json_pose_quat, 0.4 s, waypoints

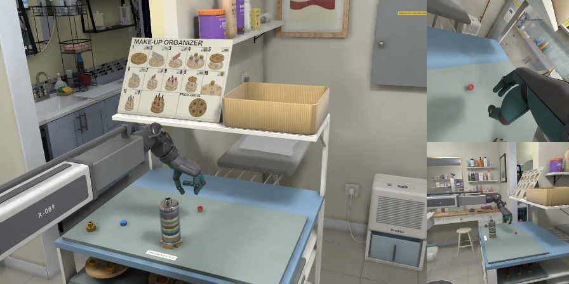R 805 -44 132, -2 2 -100, 58 -82 -3, 29, tips 15 25 122, 24 70 123, 6 70 123, -9 31 79, -18 33 71. Base. Camera -277 -718 775, 83 44 -35, 46 -89 -4
{"arm": {"position": [0.805, -0.044, 0.132], "rotation": [0.015, -0.953, -0.303, 0.007], "gripper": 0.029, "thumb": [0.015, 0.025, 0.122], "index": [0.024, 0.070, 0.123], "middle": [0.006, 0.070, 0.123], "ring": [-0.009, 0.031, 0.079], "little": [-0.018, 0.033, 0.071]}, "base": [0.000, 0.000, 0.000]}

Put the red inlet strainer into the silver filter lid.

{"arm": {"position": [0.869, -0.040, 0.071], "rotation": [0.017, -0.972, -0.234, 0.004], "thumb": [0.015, 0.025, 0.121], "ring": [-0.009, 0.031, 0.078], "little": [-0.018, 0.033, 0.070]}}
